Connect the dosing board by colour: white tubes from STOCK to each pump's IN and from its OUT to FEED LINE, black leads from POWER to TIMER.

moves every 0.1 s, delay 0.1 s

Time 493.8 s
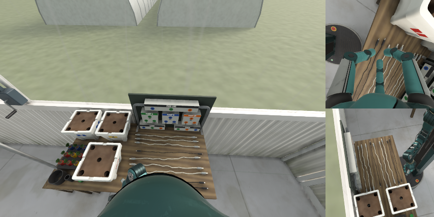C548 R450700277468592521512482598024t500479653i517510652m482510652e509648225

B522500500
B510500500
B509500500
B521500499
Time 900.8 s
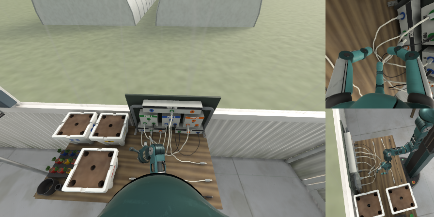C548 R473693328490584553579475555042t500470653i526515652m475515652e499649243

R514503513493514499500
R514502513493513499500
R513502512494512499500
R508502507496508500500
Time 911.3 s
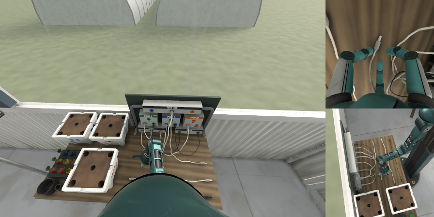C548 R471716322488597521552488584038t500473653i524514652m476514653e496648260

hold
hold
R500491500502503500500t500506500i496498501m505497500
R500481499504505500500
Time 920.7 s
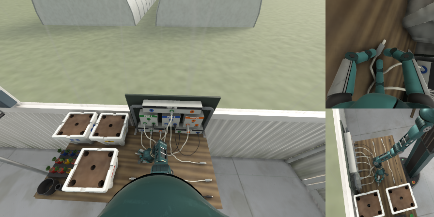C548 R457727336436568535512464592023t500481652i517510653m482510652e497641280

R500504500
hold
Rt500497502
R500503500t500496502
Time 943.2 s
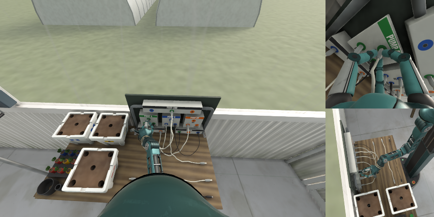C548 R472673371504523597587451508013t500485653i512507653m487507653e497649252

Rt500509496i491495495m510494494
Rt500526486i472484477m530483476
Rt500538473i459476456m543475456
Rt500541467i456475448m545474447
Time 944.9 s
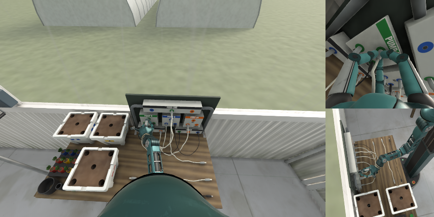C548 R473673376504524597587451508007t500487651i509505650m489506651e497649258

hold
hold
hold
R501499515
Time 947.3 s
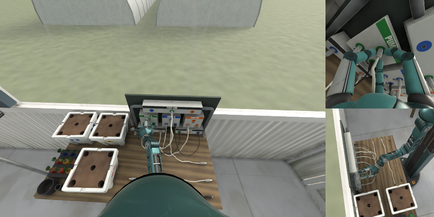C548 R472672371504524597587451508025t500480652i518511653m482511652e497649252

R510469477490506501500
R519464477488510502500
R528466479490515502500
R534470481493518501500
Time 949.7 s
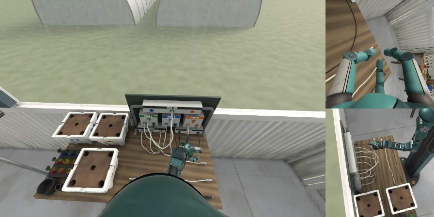C548 R559694322579561506537462415024t500480652i518510653m482510653e498649241

R513550494499511499500
R510546496499508500500
R506539497500505500500
R503529498
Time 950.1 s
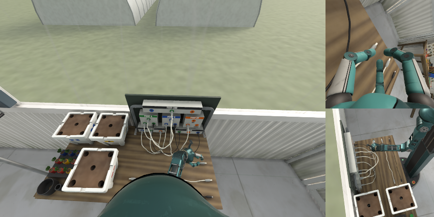C548 R565715319579560493523460411024t500480652i518510653m482510653e501649249

R500519499500501500500
R499511500
R500504500
R500501500
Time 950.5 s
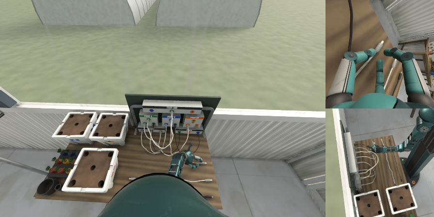C548 R565722319580560492521460411024t500480652i518510653m482510653e503649254

hold
hold
hold
R507501499m501500500
R514503498
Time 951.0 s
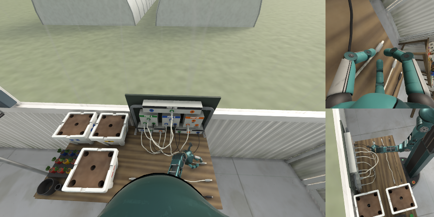C548 R566723319579560492522460411024t500480652i518510653m482510653e503649254

R517503499
R516503499
R511508499
R505511500
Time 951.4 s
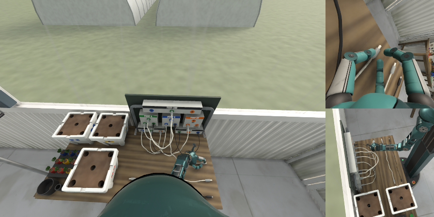C548 R573724318579560492521460411024t500480652i518510653m483510652e505648256

R501510500
R500508500
hold
hold
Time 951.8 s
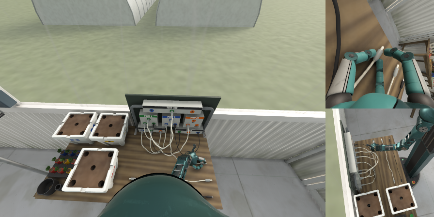C548 R574728319580560492521460411022t500481651i518510653m484509652e507647260

Rt500508501m509495500
Rt500523494m519489491
Rt500521494m518490491
Rt500517494m515490491
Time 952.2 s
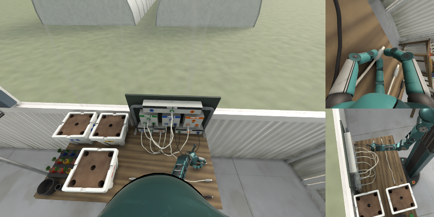C548 R574728319580560492522460411016t500487653i518510653m486508653e507647260

Rt500515494m516490491
Rm516489491
Rm516489491
hold
hold
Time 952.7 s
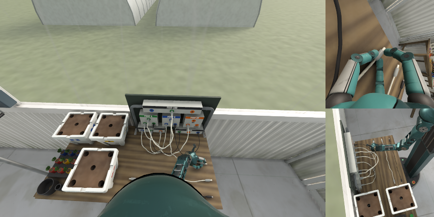C548 R574728319580560492522460411016t500488654i518510653m486508653e507647260

R499496498
R498488498
R497475501500498501500
R494466502500495501500
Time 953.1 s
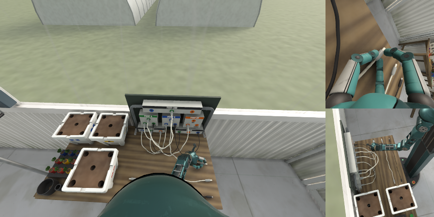C548 R573724318579560492522460411016t500488654i518510653m485508654e506648257

R490461503500492501500
R486459505500490501500
R482457507501488501500
R479456508501485502500
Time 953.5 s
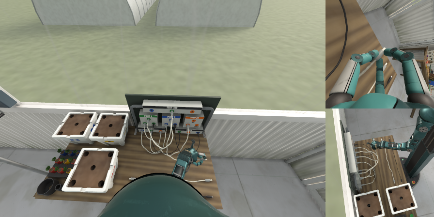C548 R568707321578562503534461415016t500488654i518510653m485508654e501649248

R477457509500484502500
R476458510500483502500
R475460511500483502500
R475462512500483502500
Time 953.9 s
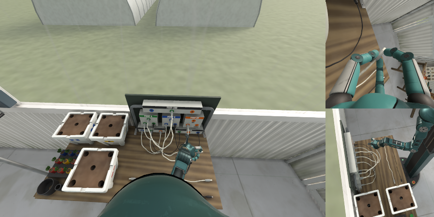C548 R557688325573565523556463426016t500488654i518510653m485508654e497649240

R474463512500483502500
R473464512500482501500
R471464513500482501500
R470465515499483501500
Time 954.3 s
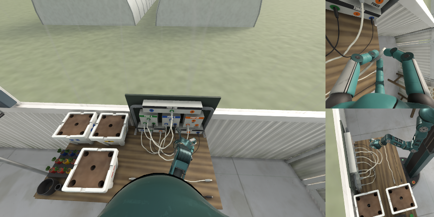C548 R544672331562566542575464444016t500488654i518510653m485508654e497649239

R468466516499483501500
R467467516500483502500
R465469517500483501500
R463471518500483500500
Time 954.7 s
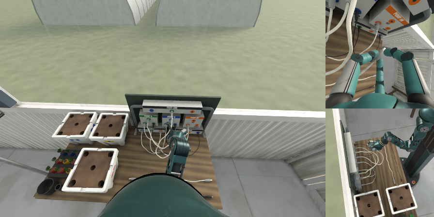C548 R529657338548567556588466466016t500488654i518510653m485508654e500649247

R462474518500483500500
R462477518501483500500
R460481519501482500500
R460484519501482499500
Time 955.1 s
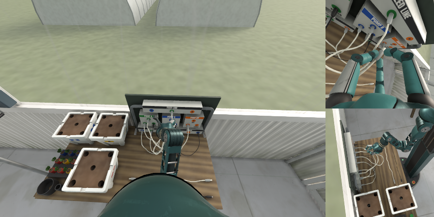C548 R512645346532566567593465490016t500488654i518510653m485508654e502648258

R460488518501483499500
R460492519502483499500
R460496521502482499500
R461499523502483499500
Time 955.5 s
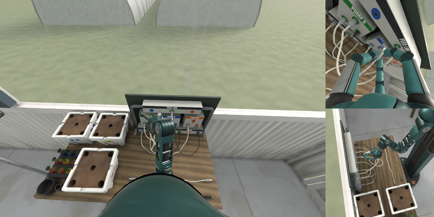C548 R493641355515564575592463514016t500488654i518510653m485508654e500646268

R468504524502486499500
R476508524501489500500
R486509519501493500500
R495507513
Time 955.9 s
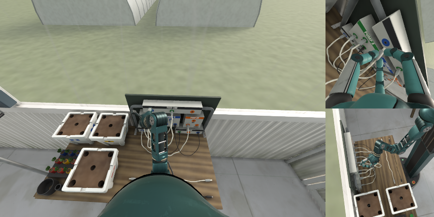C548 R481643364502563578587461530016t500488654i518510653m485508654e497643275

R499504506500499500500
hold
hold
hold
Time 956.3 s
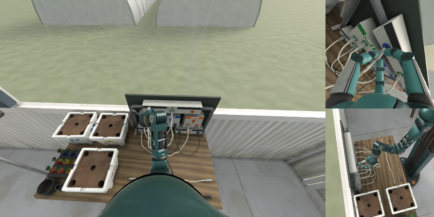C548 R479645368499563578586461532016t500488654i518510653m485508654e497642277

hold
hold
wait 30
R501500502502500500500
R501500503504499500500
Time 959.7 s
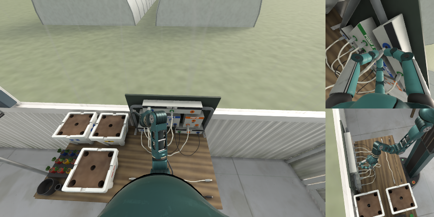C548 R479645368499563578586461532016t500488654i518510653m485508654e497643277

R501500503503499500500
R500500503
R500500504
R500500505
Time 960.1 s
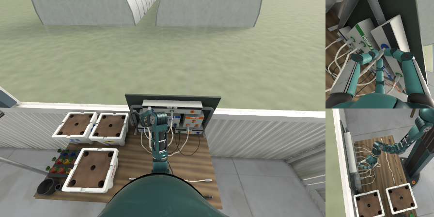C548 R479644369499560580586459531016t500488654i518510653m485508654e497643276

R500500504
R500499502
R500499502
hold
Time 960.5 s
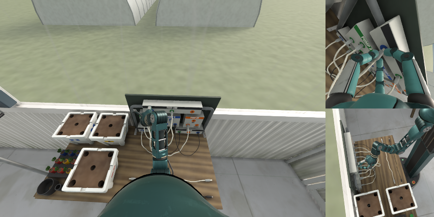C548 R480644371499560580586459532016t500488654i518510653m485508654e497642277

hold
R500501504
R500500506
R500499507
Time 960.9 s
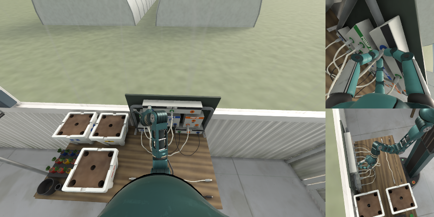C548 R480644371499560580586459532016t500488654i518510653m485508654e497642278

R500500508
R501500510
R501500511
R500500508
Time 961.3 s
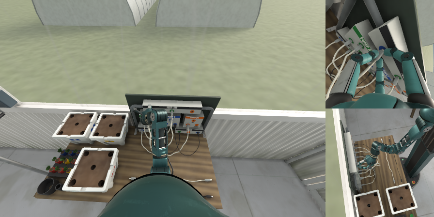C548 R480644373499560580586460532016t500488654i518510653m485508653e497642280

hold
R500500507
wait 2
R500501503t500507497m509495496
R500502500503500500500t500499500m501500500
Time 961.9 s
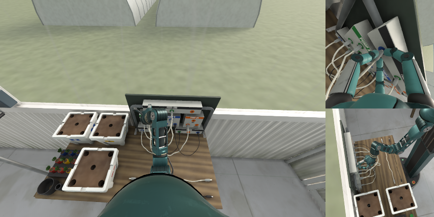C548 R480644373499560580586460532016t500488654i518510653m485508653e497641281

R500504499508501500500i501501500m499500500
R500506498514502500500t500499500i502501500m499501500
R500507497518503500500t500499499i503502500m498501499
R500507497518503500500t500497499i503502500
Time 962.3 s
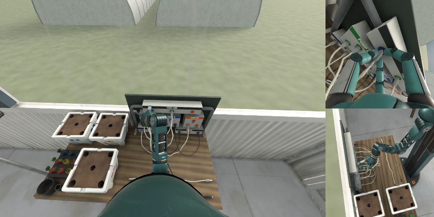C548 R480645372500551586586456526019t500486655i518511653m484509654e497644272

R501507498518502500500t500491499i504502500m497502499
R501507498517502500500t500492498i502501500m498501499
R501504498511502500500t500496499i499500500m500500499
R500501499t500501499i497498500
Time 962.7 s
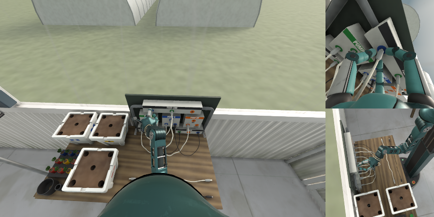C548 R480647372504526597587452510029t500479653i522513653m481511653e498648257

Ri496498500
Ri496498500m501499500
Rt500502500m502499500
Rt500504500i495497500m504498500
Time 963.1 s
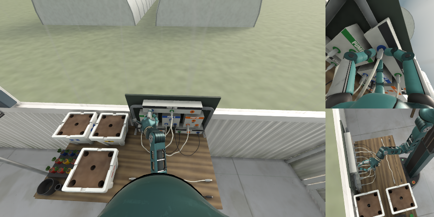C548 R480647371504523597587451507025t500480652i519511653m482510652e498649255

Rt500504500
Rt500505500i495497500m504498500
Rt500504500i495497500m504498500
Rt500504500i495497500m504498500
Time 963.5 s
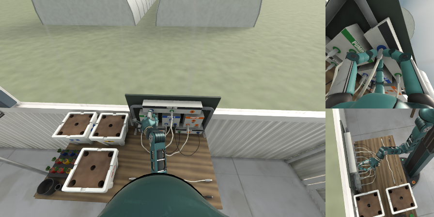C548 R480647371504523597587451507016t500484652i514508653m486508652e498649255

Rt500499500i495497500m499500500
Rt500515492i480489487m520489488
Rt500529480i465480468m535479469
Rt500530479i465480466m536479467
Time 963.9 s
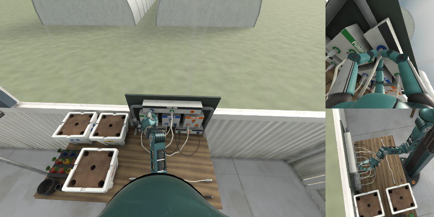C548 R480647371504522597587451507010t500487652i510506653m487507652e498649255

Rt500529480i467481468m535479468
R500500501t500531477i464479463m539477462
R500499504t500534473i461478457m542476456
R501499506t500537470i459476452m544474450
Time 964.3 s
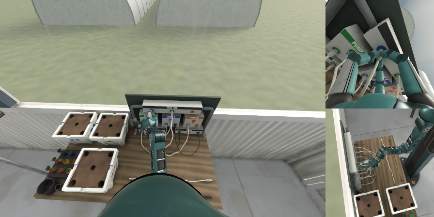C548 R480647372504522597587451507008t500488651i509505651m487507652e498649255

R501499508
R501499510m544474450
R501499512m544474450
R501500513
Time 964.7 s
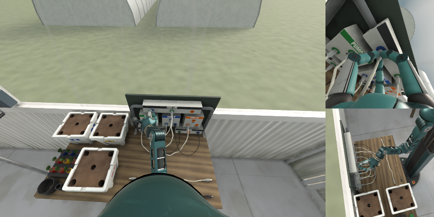C548 R480647374504523597587451508007t500488651i508505651m487507651e498648258

R501500515
R501499517
R501499518
R501500520i460477452m544475452
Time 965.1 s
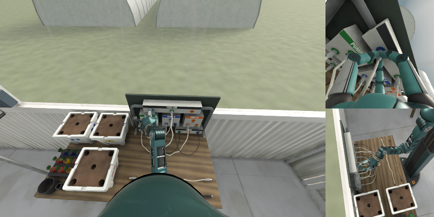C548 R480647376504523597587452508007t500488651i507504650m487507651e497648261

R501500519
R502501516i462478456
hold
hold
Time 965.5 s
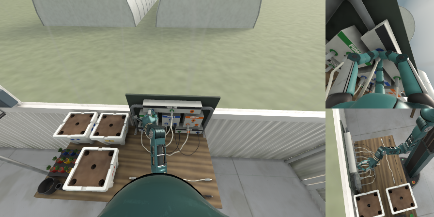C548 R480646377504523597587452508006t500488651i506503649m487507651e498648262

R502502513
R501502510
R501502507
R501502504
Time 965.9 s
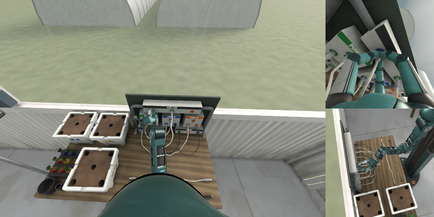C548 R480646376504523597587451507006t500488651i506503649m487507651e498648261

R501503500
R501503498
R501503498
hold
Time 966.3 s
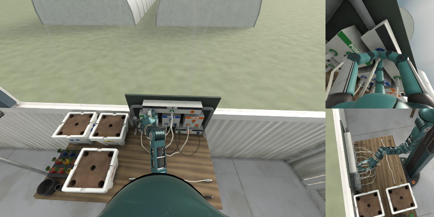C548 R480646374504522597587451507006t500488651i506503649m487507651e498648257

hold
R501502501
R501501504
R501501507
R501501510
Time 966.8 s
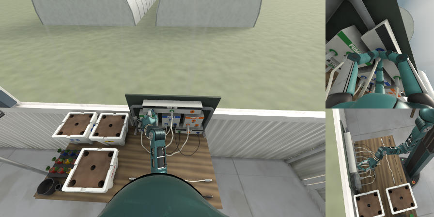C548 R480646375504522597587451507006t500488651i506503649m487507651e498648259

R501501513
R502501515
R502501516
hold
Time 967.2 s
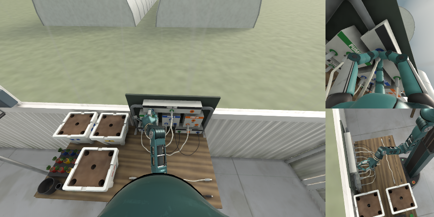C548 R480646377504523597587452508006t500488651i506503649m487507651e497648262

hold
R501502512
R501502509
R501502507
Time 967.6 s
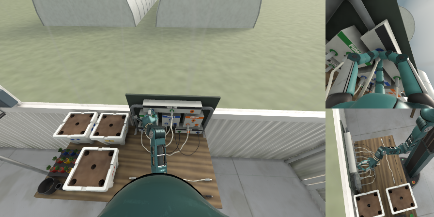C548 R480646377504523597587452508006t500488651i506503649m487507651e498648262

R501503504
R501503501
R501503498
hold
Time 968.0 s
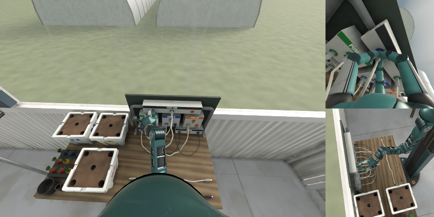C548 R480646375504522597587451507006t500488651i506503649m487507651e498648258

hold
hold
Rt500521487i477486481m527484480
Rt500499500i499500500m501500500
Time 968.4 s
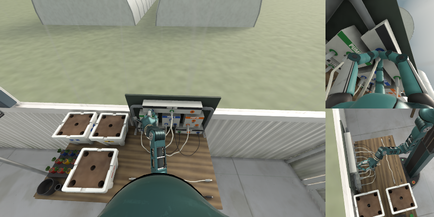C548 R480646374504522597587451507006t500488651i506503649m487507651e498648257

Ri501500500m499500500
Rt500499500i501501500
Rt500499499i501501499m499500499
Rt500498499i501501499m499501499
